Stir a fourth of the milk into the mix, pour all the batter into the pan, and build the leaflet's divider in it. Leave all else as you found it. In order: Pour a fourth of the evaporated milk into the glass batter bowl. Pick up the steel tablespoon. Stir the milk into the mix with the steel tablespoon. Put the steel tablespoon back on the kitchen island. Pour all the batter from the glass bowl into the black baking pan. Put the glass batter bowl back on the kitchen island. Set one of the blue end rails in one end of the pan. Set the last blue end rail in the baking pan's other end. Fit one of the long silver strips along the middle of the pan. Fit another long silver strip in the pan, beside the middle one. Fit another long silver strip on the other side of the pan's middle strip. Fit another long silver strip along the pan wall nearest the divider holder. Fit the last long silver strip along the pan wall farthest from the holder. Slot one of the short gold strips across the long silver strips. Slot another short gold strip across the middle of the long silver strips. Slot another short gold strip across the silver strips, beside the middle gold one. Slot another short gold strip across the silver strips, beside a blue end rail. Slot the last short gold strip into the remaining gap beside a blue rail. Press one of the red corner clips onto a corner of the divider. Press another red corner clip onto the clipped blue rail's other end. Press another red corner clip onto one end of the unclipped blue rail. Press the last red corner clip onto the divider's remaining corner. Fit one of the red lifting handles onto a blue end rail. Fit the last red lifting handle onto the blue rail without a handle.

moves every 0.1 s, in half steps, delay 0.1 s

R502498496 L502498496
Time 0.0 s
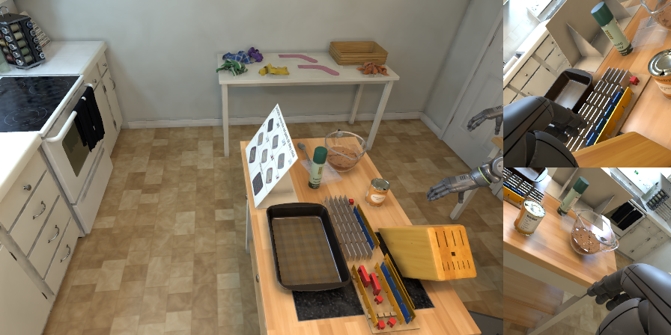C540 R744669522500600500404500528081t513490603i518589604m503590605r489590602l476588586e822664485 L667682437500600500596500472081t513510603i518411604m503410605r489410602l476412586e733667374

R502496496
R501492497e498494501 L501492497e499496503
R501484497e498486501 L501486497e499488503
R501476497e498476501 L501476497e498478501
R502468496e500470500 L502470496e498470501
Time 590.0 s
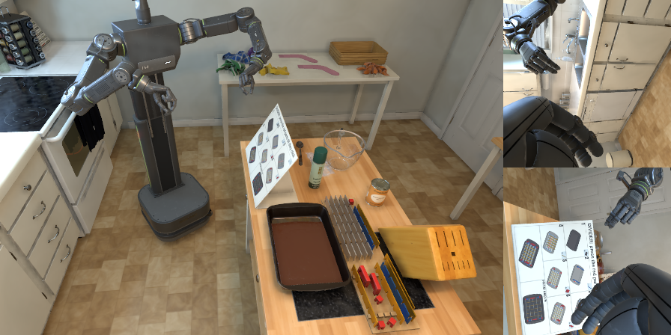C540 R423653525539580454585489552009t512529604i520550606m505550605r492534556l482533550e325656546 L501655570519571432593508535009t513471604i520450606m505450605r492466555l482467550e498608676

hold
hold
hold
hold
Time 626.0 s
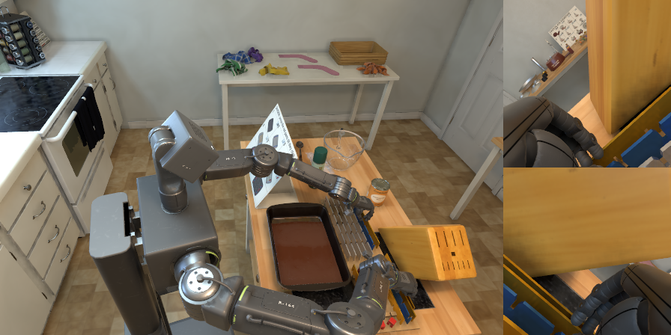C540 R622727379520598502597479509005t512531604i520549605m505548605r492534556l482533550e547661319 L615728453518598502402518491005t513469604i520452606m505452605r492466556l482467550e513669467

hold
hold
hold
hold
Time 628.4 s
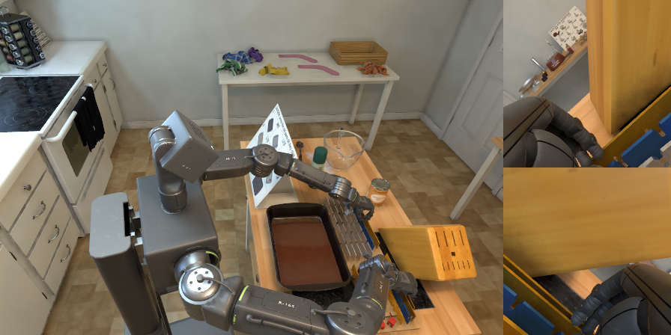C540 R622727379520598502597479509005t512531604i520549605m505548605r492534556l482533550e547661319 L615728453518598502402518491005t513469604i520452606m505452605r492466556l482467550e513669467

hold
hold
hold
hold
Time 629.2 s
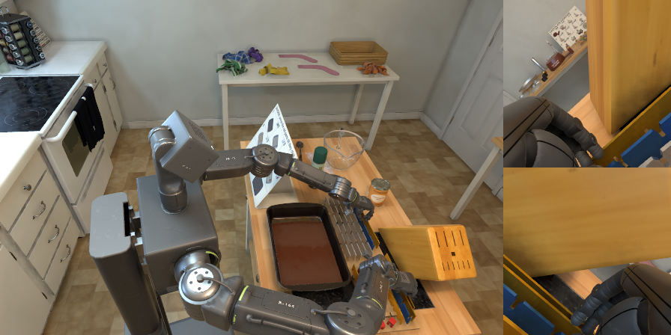C540 R622727379520598502597479509005t512531604i520549605m505548605r492534556l482533550e547661319 L615728453518598502402518491005t513469604i520452606m505452605r492466556l482467550e513669467

hold
L493504497
L494508495
L493512497499500502500
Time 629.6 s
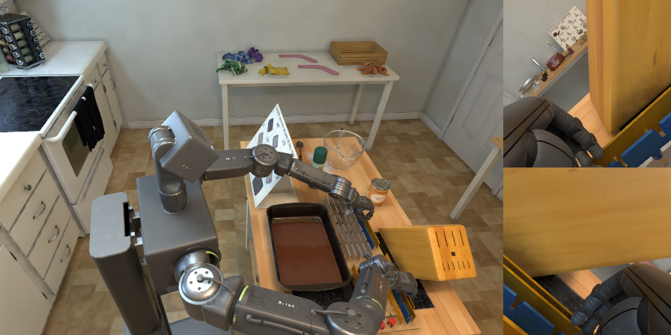C540 R622727379520598502597479509005t512531604i520549605m505548605r492534556l482533550e547661319 L614728453518598502402518491005t513469604i520452606m505452605r492466556l482467550e513670467

L495512498
L494512499
L494510499
hold
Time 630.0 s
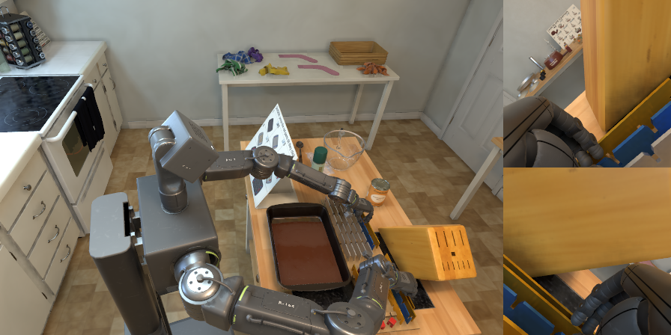C540 R622727379520598502597479509005t512531604i520549605m505548605r492534556l482533550e547661319 L614731452517599501402517491005t513469604i520452606m505452605r492466556l482467550e513671466

hold
hold
hold
hold
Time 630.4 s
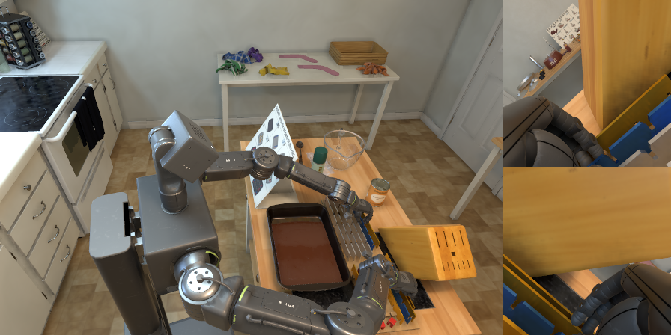C540 R622727379520598502597479509005t512531604i520549605m505548605r492534556l482533550e547661319 L614732452517599501402517491005t513469604i520452606m505452605r492466556l482467550e513672466

hold
hold
hold
hold
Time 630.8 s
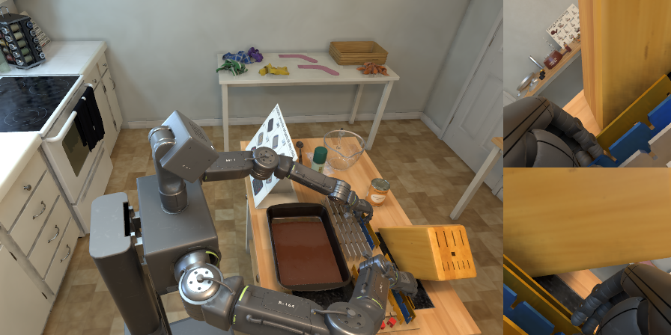C540 R622727379520598502597479509005t512531604i520549605m505548605r492534556l482533550e547661319 L614732452517599501402517491005t513469604i520452606m505452605r492466556l482467550e513672466

hold
hold
hold
hold
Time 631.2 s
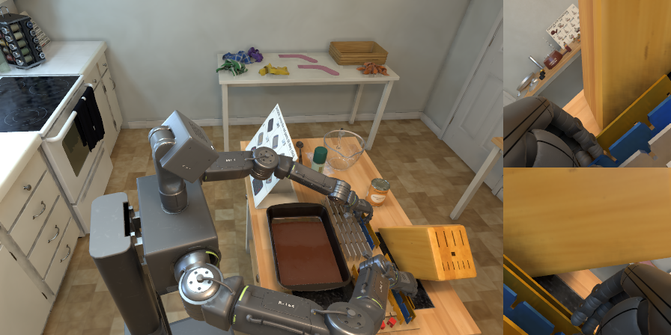C540 R622727379520598502597479509005t512531604i520549605m505548605r492534556l482533550e547661319 L614731452517599501402517491005t513469604i520452606m505452605r492466556l482467550e513672466

hold
hold
hold
hold
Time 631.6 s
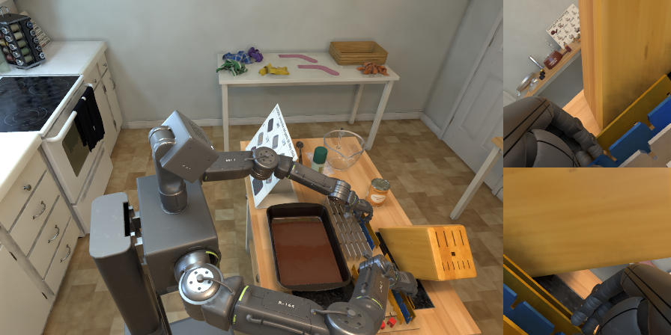C540 R622727379520598502597479509005t512531604i520549605m505548605r492534556l482533550e547661319 L614731452517599501402517491005t513469604i520452606m505452605r492466556l482467550e513672466

hold
hold
hold
hold
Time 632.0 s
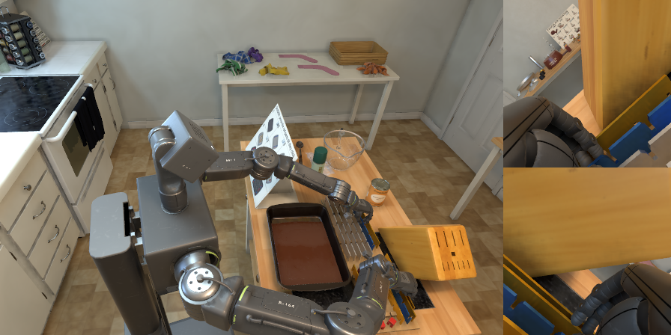C540 R622727379520598502597479509005t512531604i520549605m505548605r492534556l482533550e547661319 L614731452517599501402517491005t513469604i520452606m505452605r492466556l482467550e513672466

hold
hold
hold
hold
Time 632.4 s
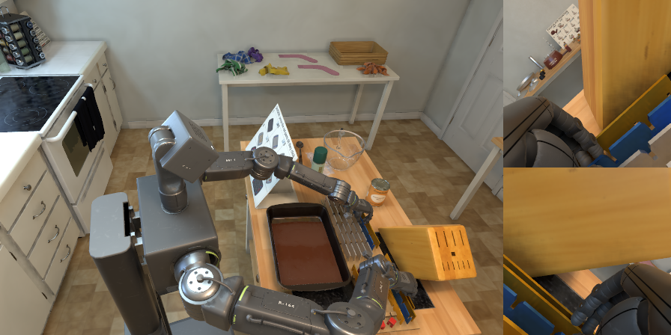C540 R622727379520598502597479509005t512531604i520549605m505548605r492534556l482533550e547661319 L614731452517599501402517491005t513469604i520452606m505452605r492466556l482467550e513672466

hold
hold
hold
hold
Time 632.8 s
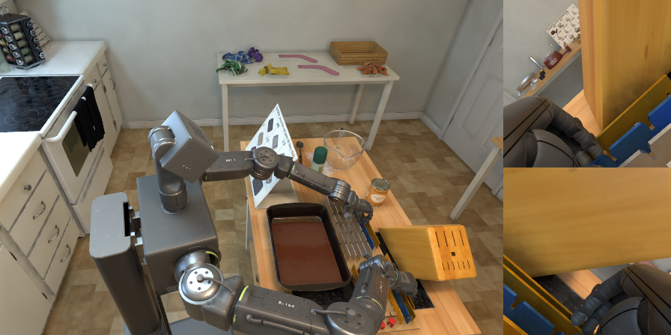C540 R622727379520598502597479509005t512531604i520549605m505548605r492534556l482533550e547661319 L614731452517599501402517491005t513469604i520452606m505452605r492466556l482467550e513672466

hold
hold
hold
hold
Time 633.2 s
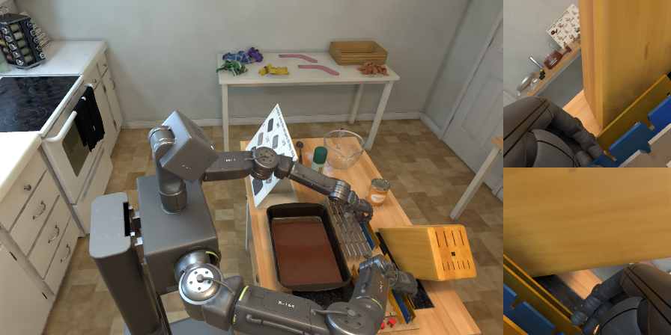C540 R622727379520598502597479509005t512531604i520549605m505548605r492534556l482533550e547661319 L614731452517599501402517491005t513469604i520452606m505452605r492466556l482467550e513672466

hold
hold
hold
hold
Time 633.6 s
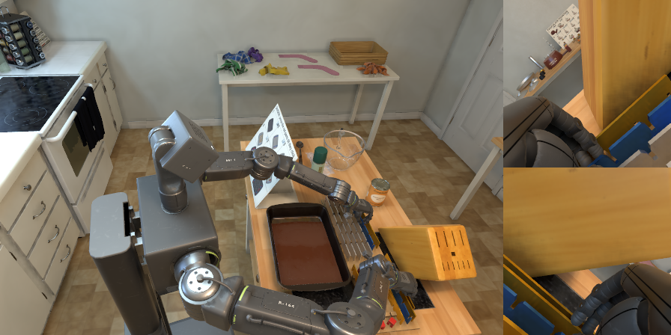C540 R622727379520598502597479509005t512531604i520549605m505548605r492534556l482533550e547661319 L614731452517599501402517491005t513469604i520452606m505452605r492466556l482467550e513672466

hold
hold
hold
hold
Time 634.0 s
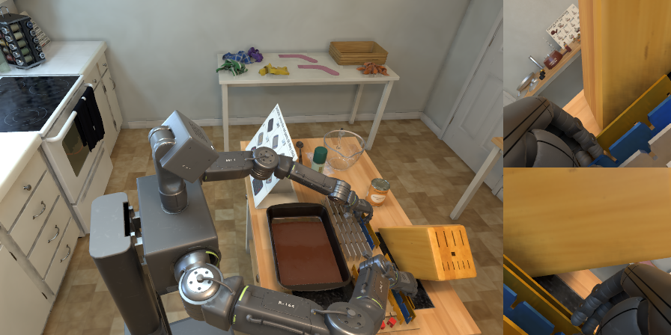C540 R622727379520598502597479509005t512531604i520549605m505548605r492534556l482533550e547661319 L614731452517599501402517491005t513469604i520452606m505452605r492466556l482467550e513672466

hold
hold
Lt500496500i500506499m500505500
hold
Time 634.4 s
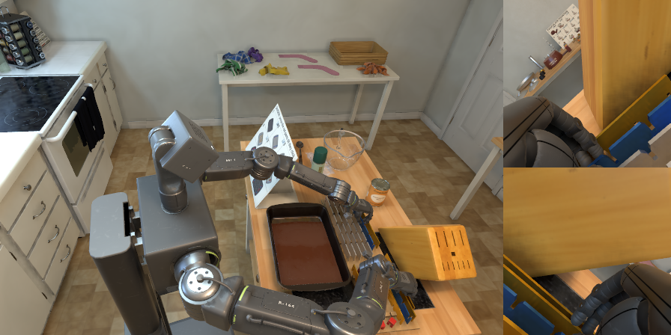C540 R622727379520598502597479509005t512531604i520549605m505548605r492534556l482533550e547661319 L614731452517599501402517491005t513469604i520452606m505452605r492466556l482467550e513672466

Lt500496500m500505500
Lt501493497m500503498
Lt503477489i497511495m499509494r500500498l501499498
Lt505464477i495518490m498516488
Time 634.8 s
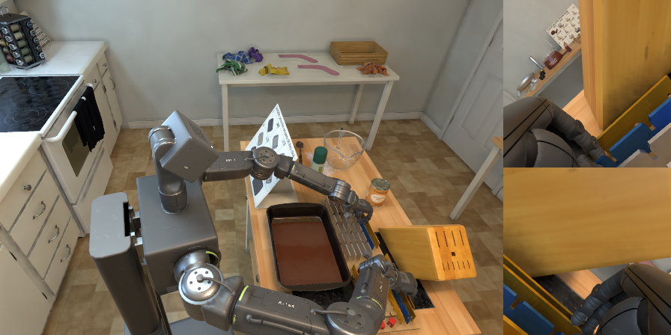C540 R622727379520598502597479509005t512531604i520549605m505548605r492534556l482533550e547661319 L614731452517599501402517491000t513468605i520456606m505455606r492466556l482467550e513672466

Lt506463474i494520488m498518487r500500497
Lt506463475m498518488l500500498
Lr500500498l500500498
Li494520489r500500498
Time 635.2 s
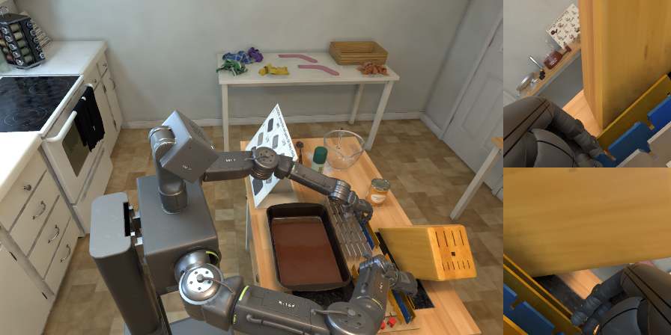C540 R622727379520598502597479509005t512531604i520549605m505548605r492534556l482533550e547661319 L614732452517599501402517491000t513465603i520456605m505456604r492466553l482466548e513672466

Lr500500498l500500498
hold
Lr500500498l500500498
hold
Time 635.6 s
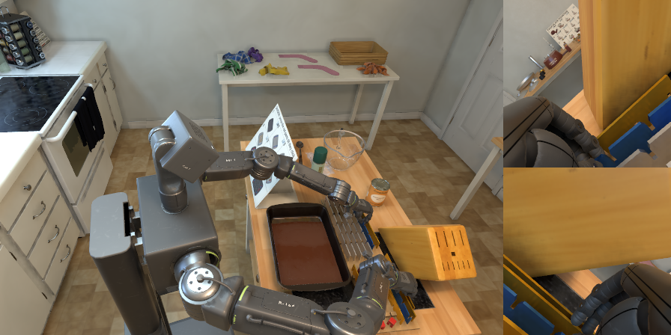C540 R622727379520598502597479509005t512531604i520549605m505548605r492534556l482533550e547661318 L614732452517599501402517491000t513465603i520456605m506456605r492466551l482466546e513672466

hold
Lr500499498l500499499
hold
hold
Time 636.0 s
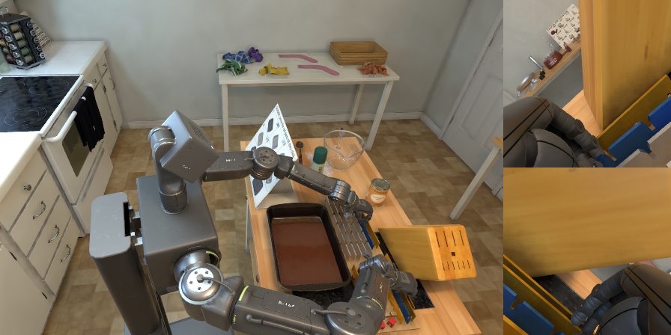C540 R622727379520598502597479509005t512531604i520549605m505548605r492534556l482533550e547661318 L614732452517599501402517491000t513465603i520456605m506456605r492466549l482466544e513672466

hold
hold
L496488500t506464476r500499499l500499499
L496476500
